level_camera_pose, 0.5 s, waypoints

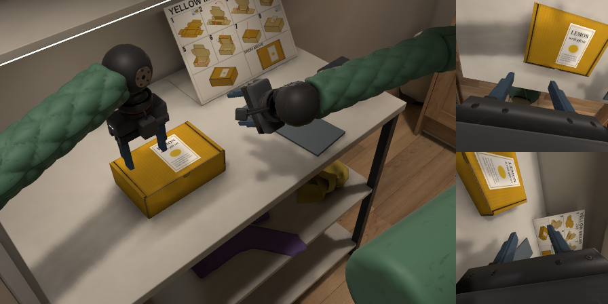R 5 650 825, -55 54 64, -35 -84 41, 60. L -192 641 668, 0 100 0, 76 0 65, 70. Camera 841, -2 69 72, 100 3 0
R501663456445554564465416541060 L452660417500600500576500565070

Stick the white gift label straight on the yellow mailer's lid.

done
